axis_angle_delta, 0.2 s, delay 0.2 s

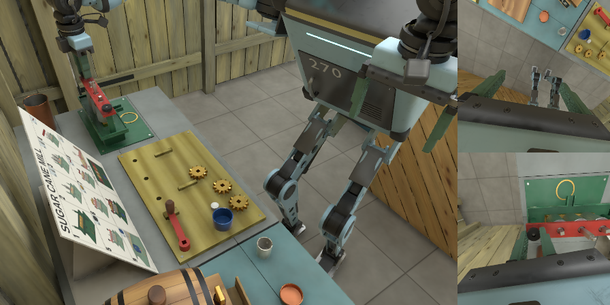R 494 -609 126, 0 1 -100, 7 100 1, 24. L 386 206 316, 0 0 -100, 0 -100 0, 110. Base. Camera 876 307 641, -55 -49 -67, -68 73 2

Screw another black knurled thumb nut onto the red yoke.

right position: 0.0 0.0 -0.3; rotation: 0.00 0.00 -1.00 52.9; gripper: 0.0
left position: 0.0 0.0 0.0
base: 0.0 0.0 0.0
